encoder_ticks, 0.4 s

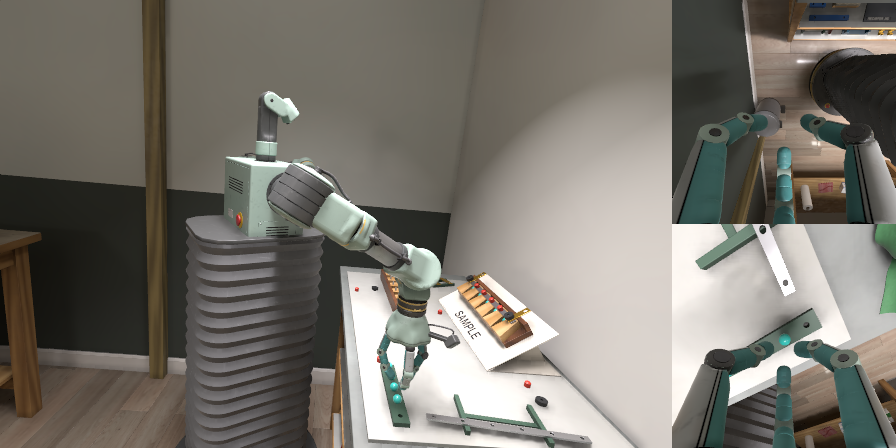R joints 67 121 -98 116 -111 71 -23, 123 -599 82, -1 0 -100, -100 4 1, 27, tips 0 -22 146, 19 11 146, -19 11 147. L joints 103 78 -97 126 -122 114 -80, 354 384 198, 0 0 -100, 0 -100 0, 44, tips 0 30 147, 25 -15 146, -26 -15 147. Torso joints 433. Base. Camera -385 -1098 547, 52 83 -21, 86 -51 9
2815,3429,932,3368,784,2857,1782,27,0,-22,146,19,11,146,-19,11,147,3219,2937,944,3476,658,3343,1136,44,0,30,147,25,-15,146,-26,-15,147,433,0,0,2048

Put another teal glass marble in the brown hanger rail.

2838,3399,844,3347,768,2779,1824,27,0,-22,146,19,11,146,-19,11,146,3219,2937,944,3476,658,3343,1136,44,0,30,146,26,-15,146,-26,-15,146,433,0,0,2048
